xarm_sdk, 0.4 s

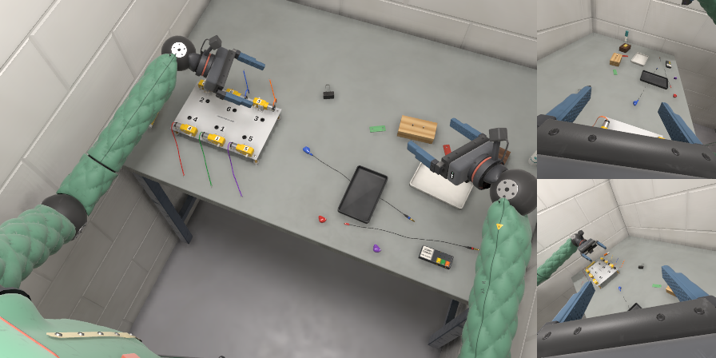R 840 -217 333, 39 87 -30, 88 -45 -14, 110. L 845 259 198, 27 -88 -39, -96 -28 -3, 110. Camera 225 -268 1298, 33 29 -90, 52 -85 -8
right.set_servo_cartesian([840.3, -217.1, 333.1, -154.8, -70.4, 39.4])
right.set_gripper_position(850)
left.set_servo_cartesian([844.9, 258.6, 198.1, -176.0, -67.0, -77.2])
left.set_gripper_position(850)

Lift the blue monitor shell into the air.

right.set_servo_cartesian([813.8, -171.7, 263.5, -173.4, -59.9, 67.3])
right.set_gripper_position(665)
left.set_servo_cartesian([854.5, 191.8, 156.8, -176.0, -53.5, -87.2])
left.set_gripper_position(526)
